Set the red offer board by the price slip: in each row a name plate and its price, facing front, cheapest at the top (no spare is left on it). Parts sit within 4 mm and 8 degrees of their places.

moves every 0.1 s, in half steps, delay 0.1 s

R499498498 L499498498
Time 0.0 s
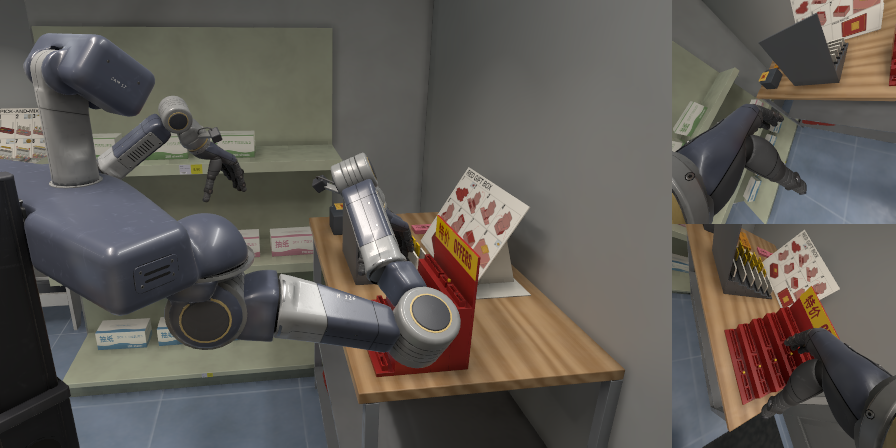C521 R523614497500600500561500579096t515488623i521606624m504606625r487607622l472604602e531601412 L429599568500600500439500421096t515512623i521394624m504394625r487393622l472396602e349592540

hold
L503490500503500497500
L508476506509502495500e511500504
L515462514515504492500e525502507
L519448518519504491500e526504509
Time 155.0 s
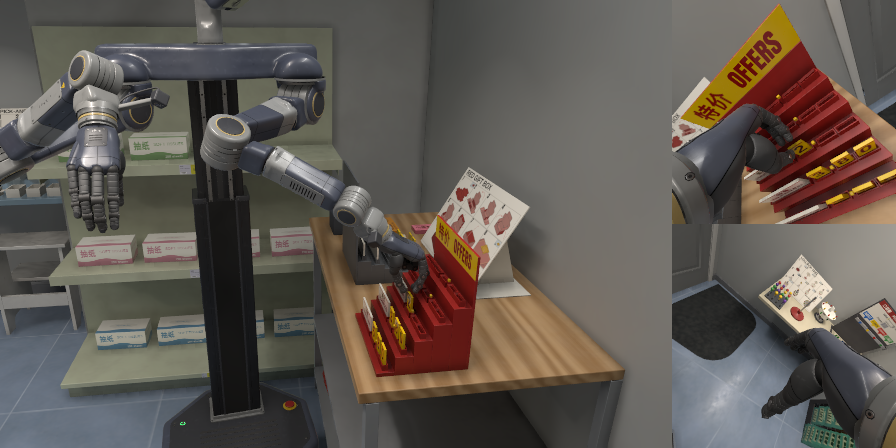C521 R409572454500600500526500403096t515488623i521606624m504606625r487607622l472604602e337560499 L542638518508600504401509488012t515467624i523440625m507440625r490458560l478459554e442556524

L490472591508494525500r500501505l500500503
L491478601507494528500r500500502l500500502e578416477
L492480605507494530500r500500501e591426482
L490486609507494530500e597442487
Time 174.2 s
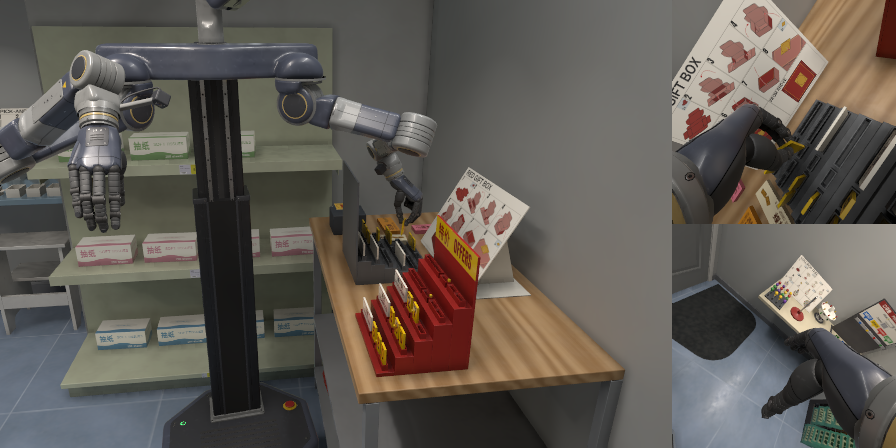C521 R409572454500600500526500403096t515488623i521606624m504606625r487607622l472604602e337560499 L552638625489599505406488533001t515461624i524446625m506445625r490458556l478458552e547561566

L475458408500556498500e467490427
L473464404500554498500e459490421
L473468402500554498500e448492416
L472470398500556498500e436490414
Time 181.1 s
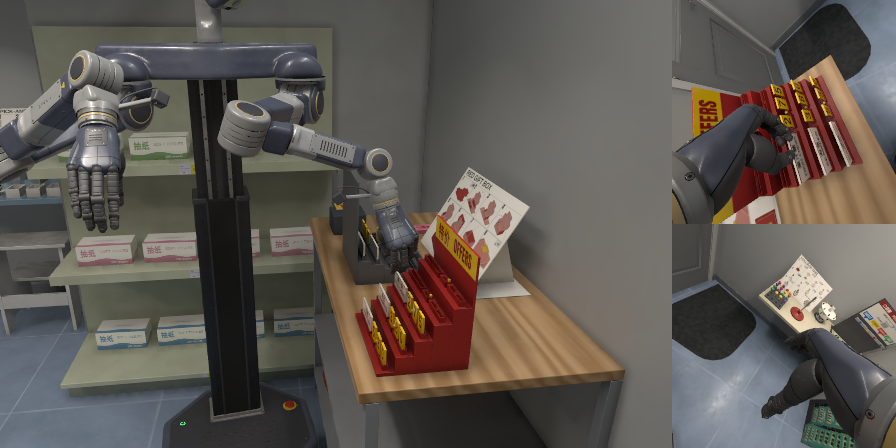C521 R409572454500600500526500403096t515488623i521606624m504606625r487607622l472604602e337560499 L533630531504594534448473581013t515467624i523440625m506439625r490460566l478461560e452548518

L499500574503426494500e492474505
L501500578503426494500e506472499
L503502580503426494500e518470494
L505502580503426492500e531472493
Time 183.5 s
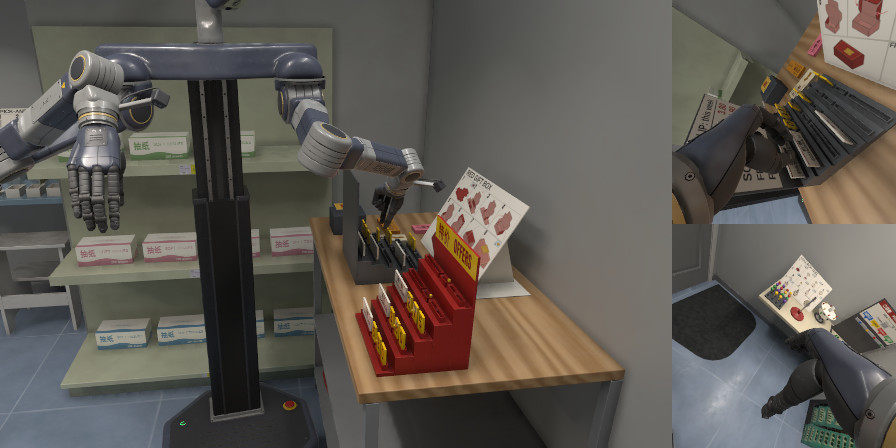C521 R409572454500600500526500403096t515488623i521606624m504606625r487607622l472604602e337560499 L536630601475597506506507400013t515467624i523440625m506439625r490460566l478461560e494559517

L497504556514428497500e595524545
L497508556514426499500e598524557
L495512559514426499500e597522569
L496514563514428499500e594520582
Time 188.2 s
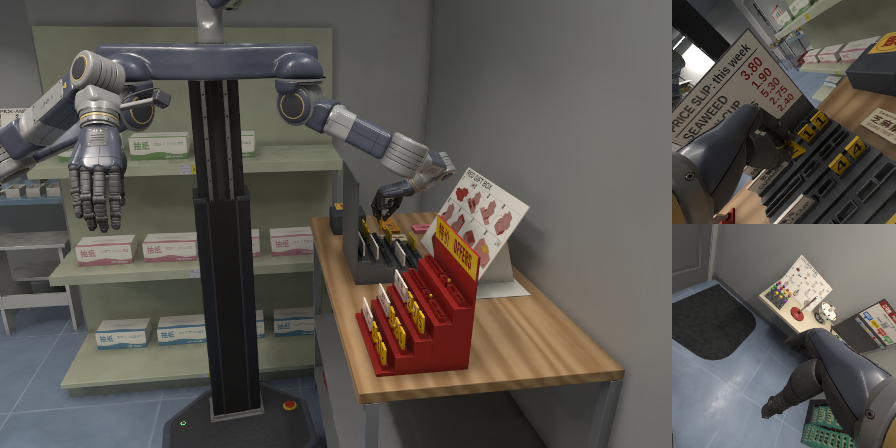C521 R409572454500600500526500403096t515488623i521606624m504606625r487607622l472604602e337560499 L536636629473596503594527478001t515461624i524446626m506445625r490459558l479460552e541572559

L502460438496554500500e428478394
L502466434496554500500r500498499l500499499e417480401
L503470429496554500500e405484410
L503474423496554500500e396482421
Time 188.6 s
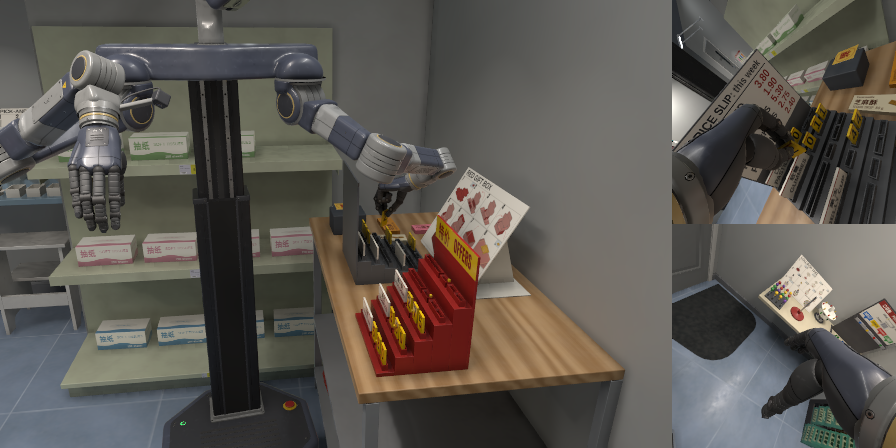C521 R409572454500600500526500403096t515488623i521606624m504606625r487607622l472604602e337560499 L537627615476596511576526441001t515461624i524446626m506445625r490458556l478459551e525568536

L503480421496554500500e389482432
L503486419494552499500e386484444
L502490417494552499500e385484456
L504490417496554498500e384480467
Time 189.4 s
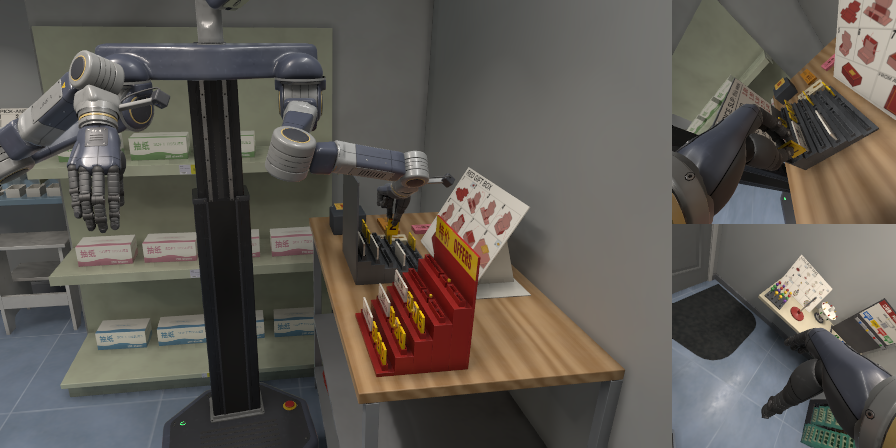C521 R409572454500600500526500403096t515488623i521606624m504606625r487607622l472604602e337560499 L540621578491598519508520402001t515461624i524446626m506445625r490457556l478458551e476561516

L502488417496554500500e411484510
L502488415496554498500e417486516
L500488416496554498500e423484519
L500486418496554500500e432484520
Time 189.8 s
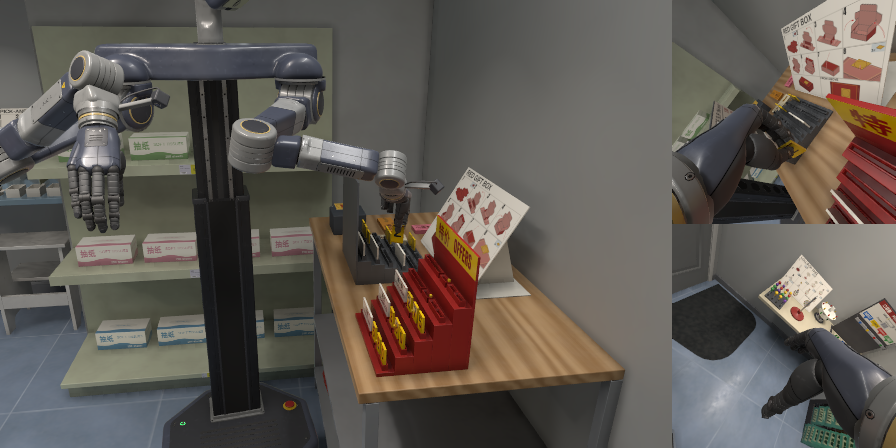C521 R409572454500600500526500403096t515488623i521606624m504606625r487607622l472604602e337560499 L540618557500598518463517409001t515461624i524446626m506445625r490457556l478458551e453557519

L500488418496554500500e440486522
L502490417496554498500e450492523
L509494421496554498500e463490517
L515502424494554501500
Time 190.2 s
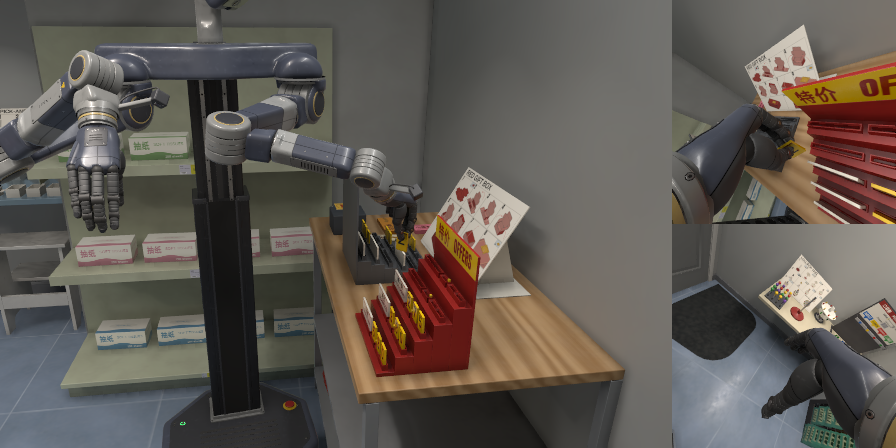C521 R409572454500600500526500403096t515488623i521606624m504606625r487607622l472604602e337560499 L541616541507599515433515427001t515461624i524446626m506445625r490457556l478458551e443555523

L522512430494554501500
L528518435494554501500t502489496i498507497e502492498
L535526445496552500500e519486488
L538532452496546500500e532480481
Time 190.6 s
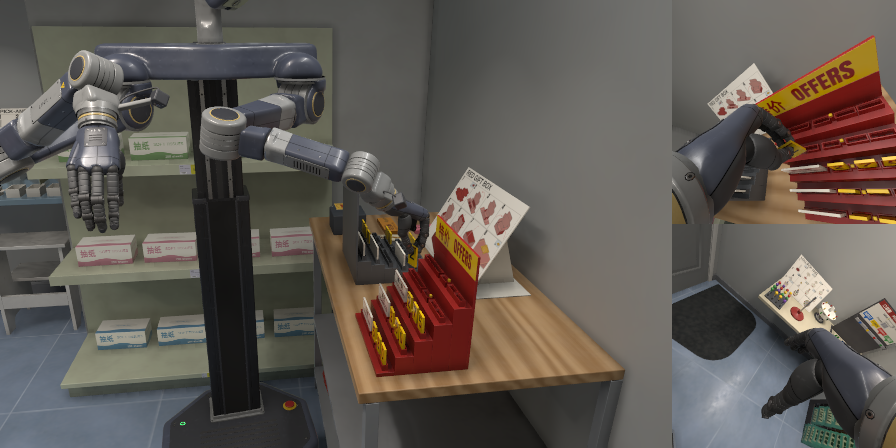C521 R409572454500600500526500403096t515488623i521606624m504606625r487607622l472604602e337560499 L547620523511599507408513464001t515462624i524446625m506445625r490457556l478458551e442552523

L535534463496538500500e542478478
L528532475496528500500e541482482
L517528488496516500500
L506522499
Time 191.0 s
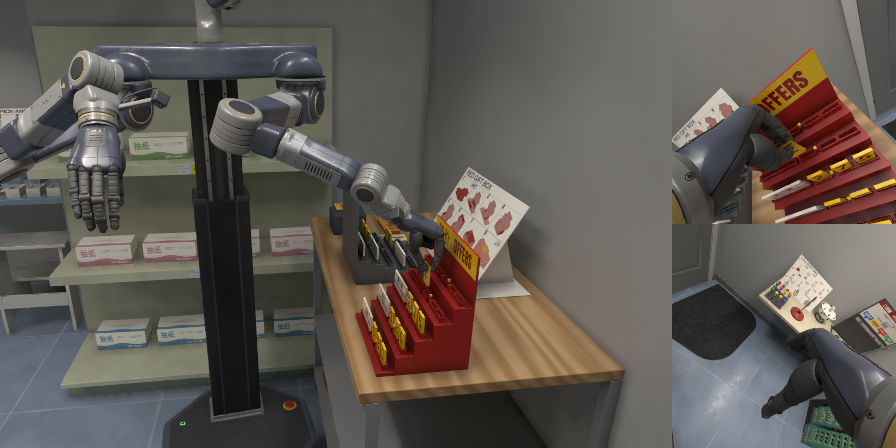C521 R409572454500600500526500403096t515488623i521606624m504606625r487607622l472604602e337560499 L553626516511599503402512484001t515462624i524446625m506446625r490457556l478458551e449548520

L500514504
L500504502
hold
L500500504500502500500
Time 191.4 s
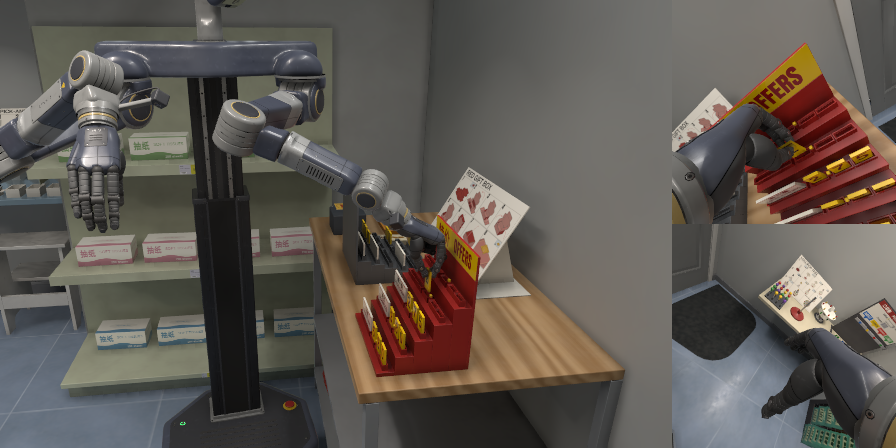C521 R409572454500600500526500403096t515488623i521606624m504606625r487607622l472604602e337560500 L553629516512599502402512485001t515462624i524446625m506446625r490457556l478458551e450549519

hold
hold
hold
hold
L502502498504496500500
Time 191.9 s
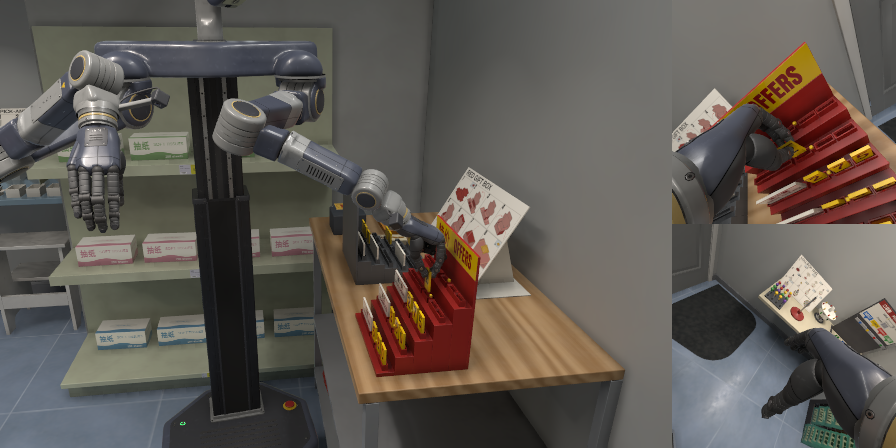C521 R409572454500600500526500403096t515488623i521606624m504606625r487607622l472604602e337560500 L553629516512599502402512486001t515462624i524446625m506446625r490457556l478458551e450548519

L502506498510492499500
L502514500
L500518502
L500520504
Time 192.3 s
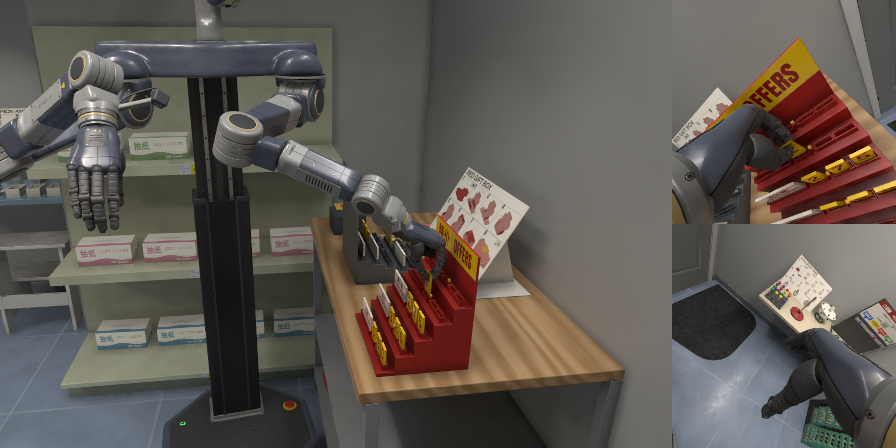C521 R409572454500600500526500403096t515488623i521606624m504606625r487607622l472604602e337559500 L553631516512599507402513483001t515462624i524446625m506446625r490457556l478458551e449555520

L500520504
L500514502
hold
hold
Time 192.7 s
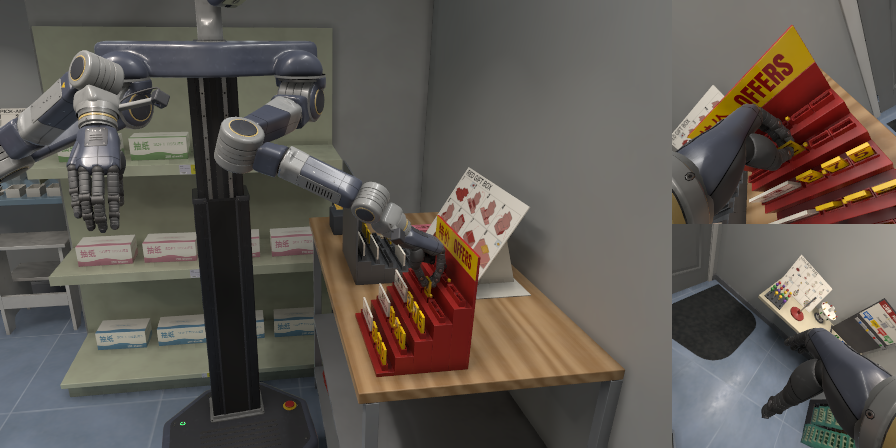C521 R409572454500600500526500403096t515488623i521606624m504606625r487607622l472604602e337559500 L553634516512599507402513483001t515462624i524446625m506446625r490457556l478458551e449558521

hold
Lt501495498i499503499m500503499
L500498504t500499500i500501500m500501500
L500496502t500501500i500498500m500498500
L498496502t500502500i500497500m500497500
Lt500503500i500496500m500496500
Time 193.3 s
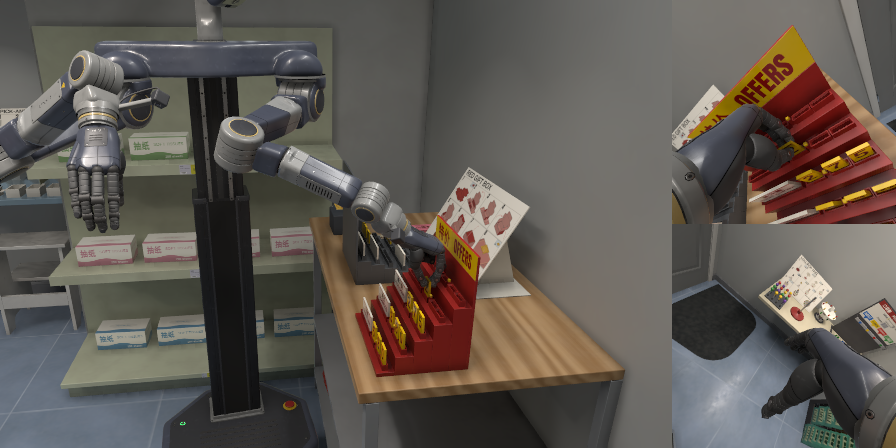C521 R409572454500600500526500403096t515488623i521606624m504606625r487607622l472604602e337560500 L553634516512599507402513483003t515463625i524446626m506445626r490457556l478458551e449558521

L500494504t500504500i500496500m500496500
L498480504500496500500t500502500i500496500r500501502l500501501
L495466509500492500500r500502506l501502505e492484501
L486456517500482500500r500502504l500501504e482488506
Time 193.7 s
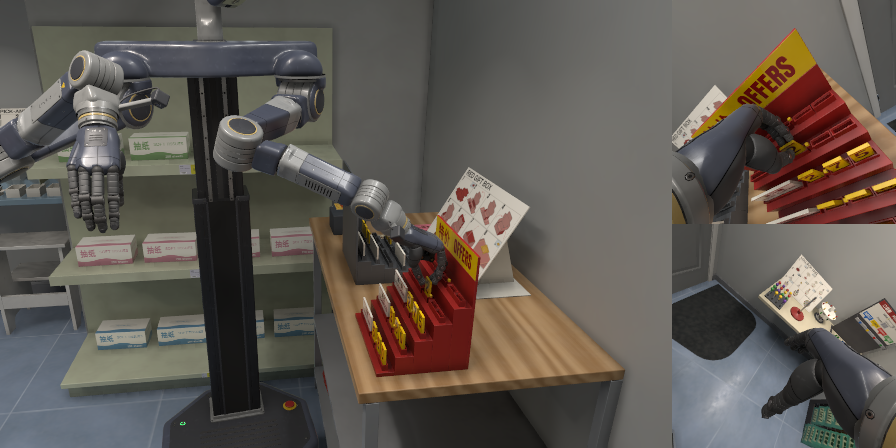C521 R409572454500600500526500403096t515488623i521606624m504606625r487607622l472604602e337560500 L553632516512599507403513482011t515467624i524441625m506440625r490457556l478459551e449557521

L478454526500470498500r500503504l501501506e477496510
L475454536500458498500r500502503
L474456545498452498500r500501503l501501504
L477466554498448498500l500500502
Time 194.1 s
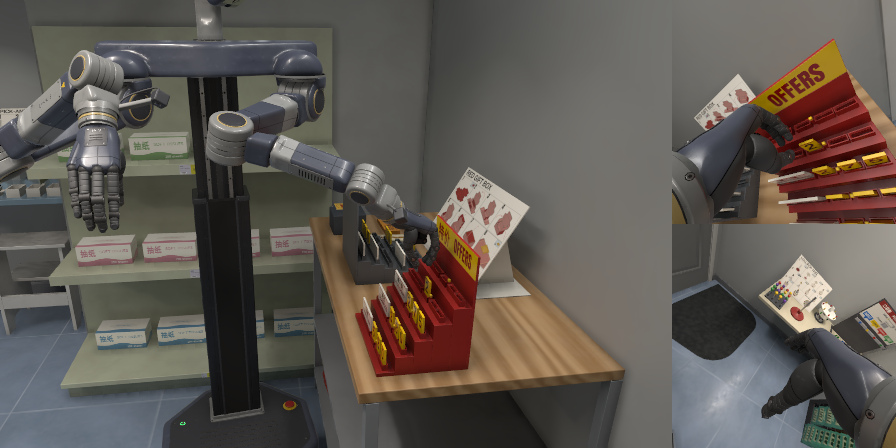C521 R409572454500600500526500403096t515488623i521606624m504606625r487607622l472604602e337559500 L548622521511599509409514461012t515467624i524439625m506440625r491461562l479461558e444555523

L482478562500446500500r500500502e510502495
L488490567500446500500e525498488
L495500573500446500500r500499501e533504485
L499510578500444500500r500499501e547510482
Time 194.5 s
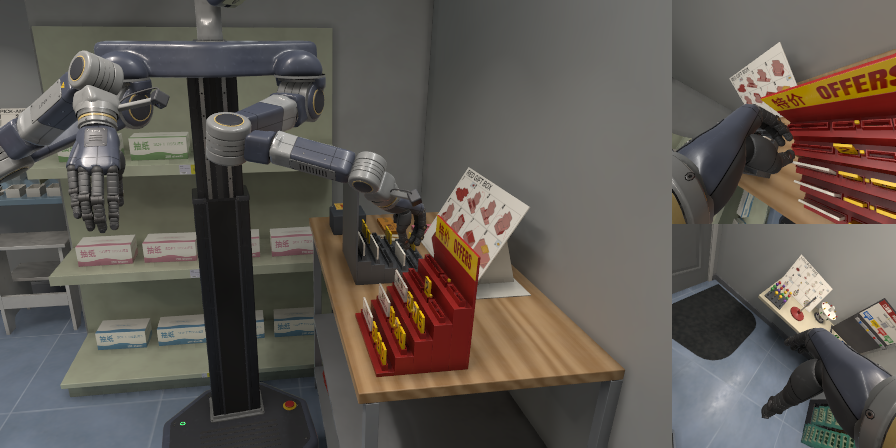C521 R409572454500600500526500403096t515488623i521606624m504606625r487607622l472604602e337560500 L544617534508599512431514429012t515467624i524439625m506440625r491461565l479461559e444555522

L504516582500444500500e556508479
L504518586500446502500
L506520588500446502500
L506520588500446500500e575514485
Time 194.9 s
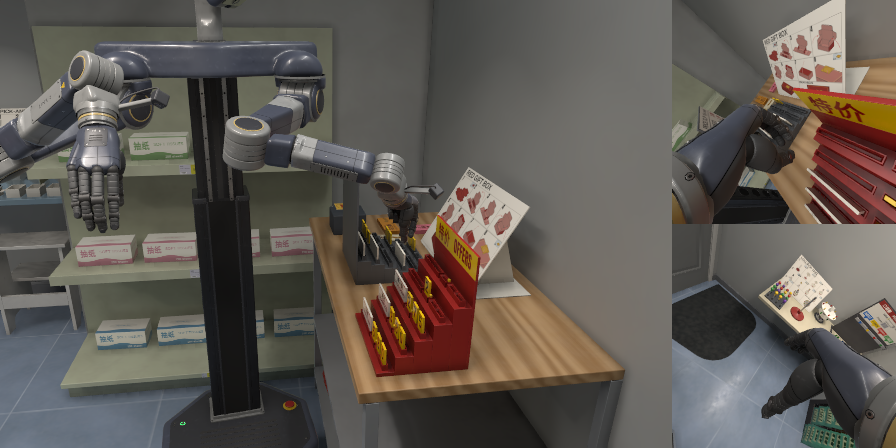C521 R409572454500600500526500403096t515488623i521606624m504606625r487607622l472604602e337560500 L544620551502599514466514407012t515467624i524439625m506440625r491460566l479461560e455557518

L504520588500448500500e581510488
L502518590502446500500e588514494
L504518590502446500500e592518499
L504518590500446500500e601516507
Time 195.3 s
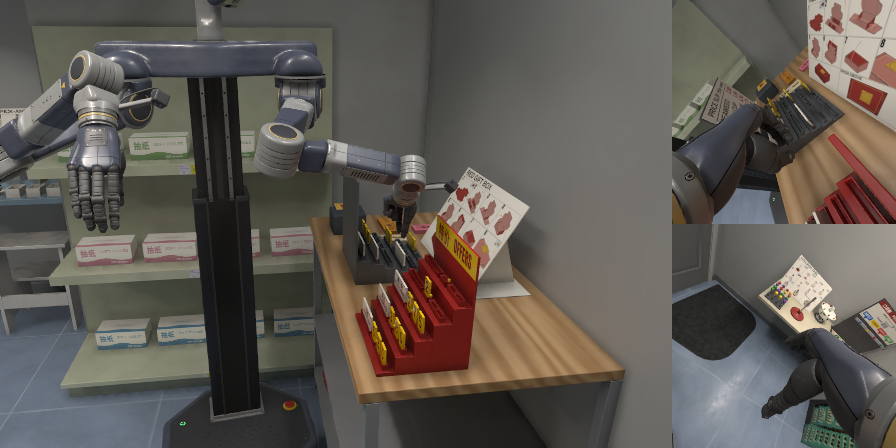C521 R409572454500600500526500403096t515488623i521606624m504606625r487607622l472604602e337560500 L544624570497599514506514401012t515467624i524439625m506440625r491460566l479461560e473560516

L502516590500446502500e606516516
L502514590502446502500e609516526
L502516588502448500500e608512534
L500518588500448500500e607512544
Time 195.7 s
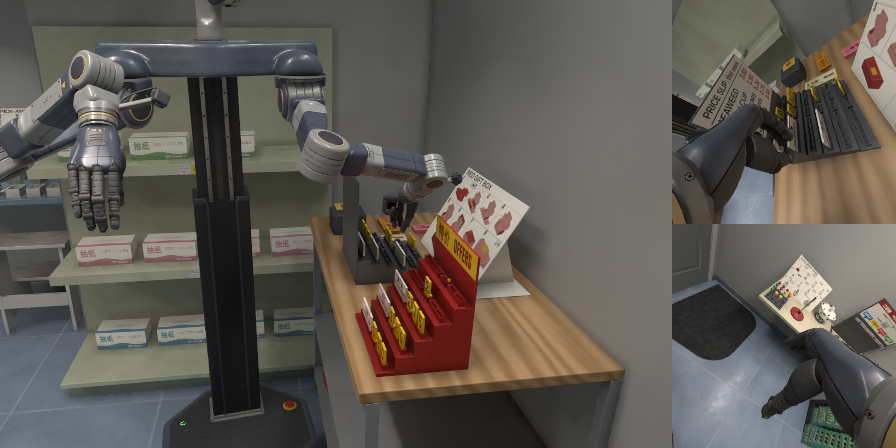C521 R409572454500600500526500403096t515488623i521606624m504606625r487607622l472604602e337560500 L545629592490599512550516415012t515467624i524439625m506440625r491460566l479461560e502564521

L498518587500446500500e606512556
L498518587502446500500e603514569
L498520585502446500500e596514579
L498522583502446500500e589512588
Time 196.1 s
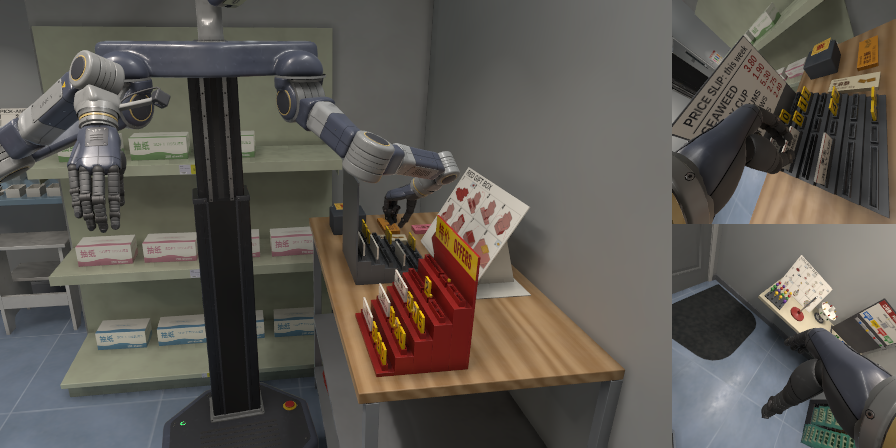C521 R409572454500600500526500403096t515488623i521606624m504606625r487607622l472604602e337560500 L545632608486599508576516438012t515467624i524439625m506440625r491460566l479461560e520566532

L497524581500448498500e581508597
L497528579500448498500e570510604
L495528577502446498500e561510613
L495528573502450498500e547508612
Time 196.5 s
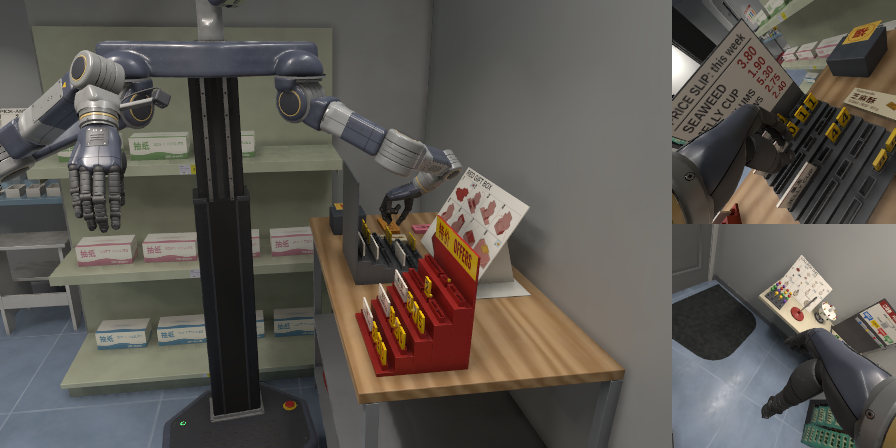C521 R409572454500600500526500403096t515488623i521606624m504606625r487607622l472604602e337560500 L544639627484599502596516478012t515467624i524439625m506440625r491460566l479461560e541569560

L496526565502456498500e534506605
L495526553502464500500e520506589
L496526539502472500500
L498522522500484498500
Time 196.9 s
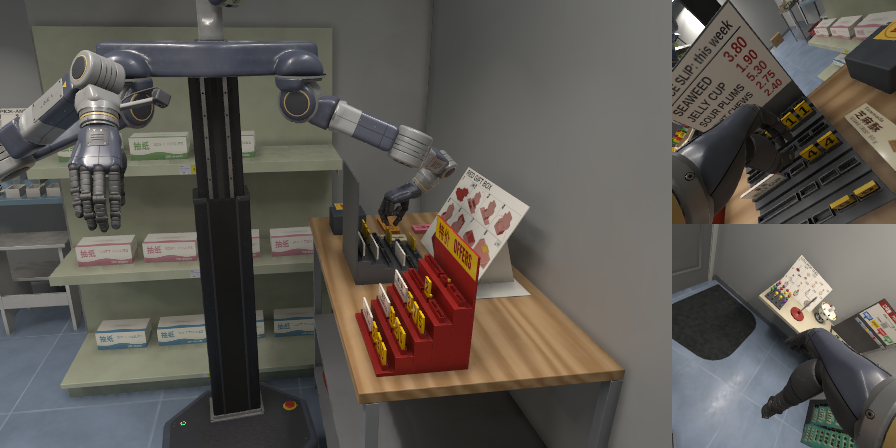C521 R409572454500600500526500403096t515488623i521606624m504606625r487607622l472604602e337560500 L544644639484599499598516507012t515467624i524439625m506440625r491460566l479461560e546571577

L499518510500494498500
L498512502
hold
hold
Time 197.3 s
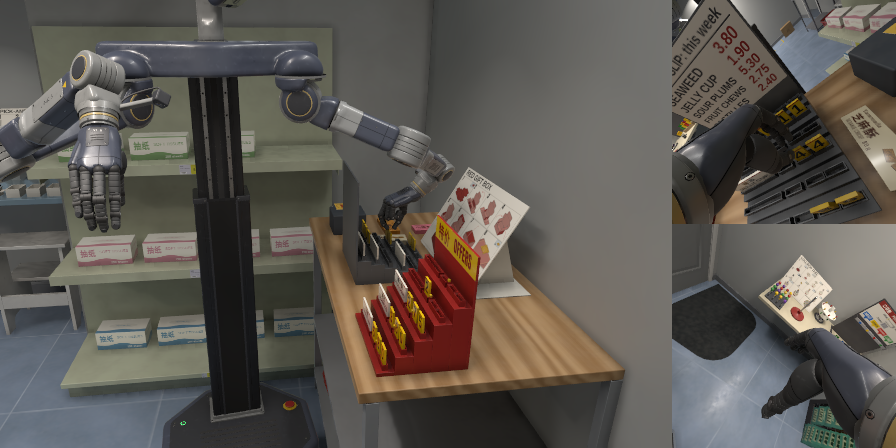C521 R409572454500600500526500403096t515488623i521606624m504606625r487607622l472604602e337560500 L544648642484599498598516514012t515467624i524439625m506440625r491460566l479461560e546572583

hold
L498512502
L498526502
L498530502
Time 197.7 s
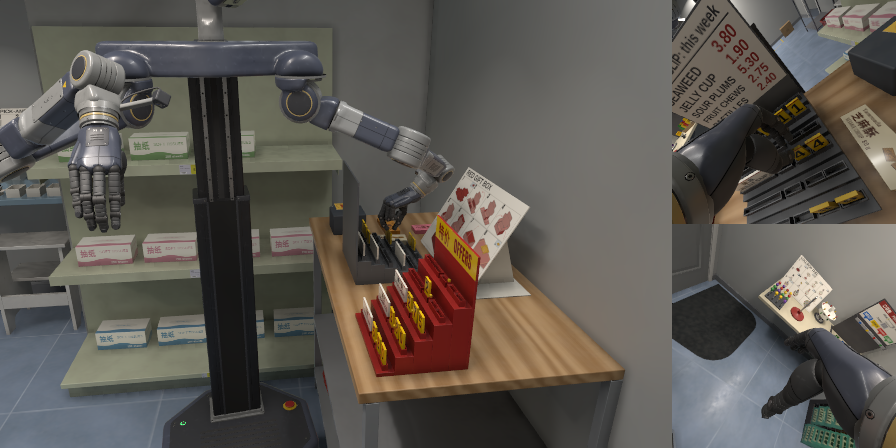C521 R409572454500600500526500403096t515488623i521606624m504606625r487607622l472604602e337559500 L544650642484599498598516514012t515467624i524439625m506440625r491460566l479461560e546573583

L498526502
L498516502
hold
L498498500500500498500
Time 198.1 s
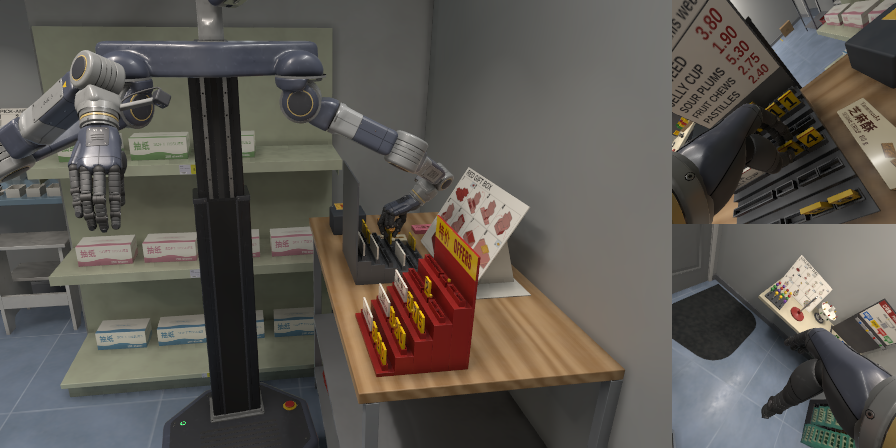C521 R409572454500600500526500403096t515488623i521606624m504606625r487607622l472604602e337560500 L544655642484599498598516514012t515467624i524439625m506440625r491460566l479461560e545576586

hold
hold
Lt500496500i500504500m500505500
Lt500495500i500505500
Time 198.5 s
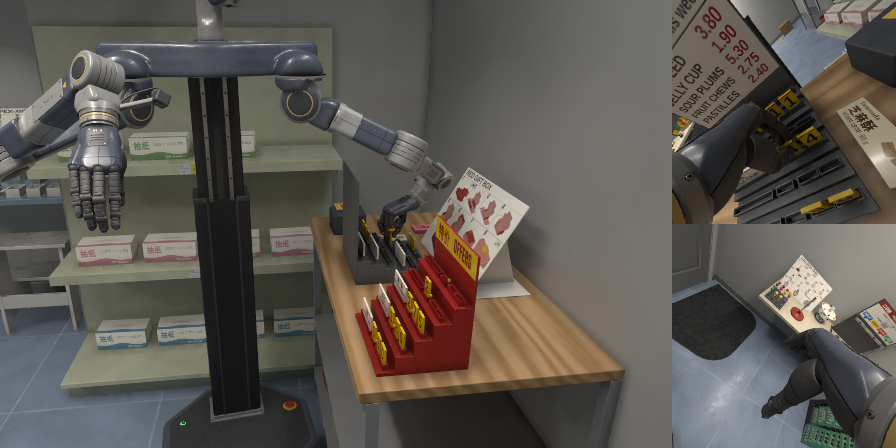C521 R409572454500600500526500403096t515488623i521606624m504606625r487607622l472604602e337560500 L544655642485599498598515514012t515467624i524439625m506440625r491460566l479461560e545576585

Lt500495500i500506500m500506500
L498500502t500495500i500506500m500506500
Lt500501500i500506500m500501500
Lt501495498i499502499m500502498
